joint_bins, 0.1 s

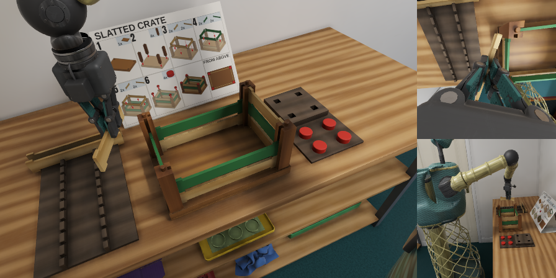R joints 112 12 58 102 108 60 -64, 675 106 1016, 1 0 -100, -61 -79 0, 6. Torso joints 754. Base. Camera 213 162 1361, 60 -37 -71, -60 -79 -9

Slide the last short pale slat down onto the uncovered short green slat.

128 133 128 133 125 128 115 1 128 128 128 128
